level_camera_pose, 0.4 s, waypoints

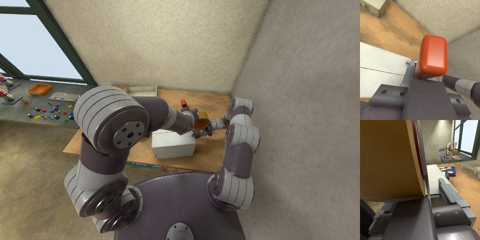R 74 654 427, -99 1 -16, -16 0 99, 94. L 54 506 426, 19 62 76, 91 -40 10, 26. Base. Camera 863, 0 80 60, 100 0 0
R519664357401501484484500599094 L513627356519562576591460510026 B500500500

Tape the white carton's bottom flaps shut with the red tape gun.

R518664357401506484484500599094 L513624356518563576592461509000
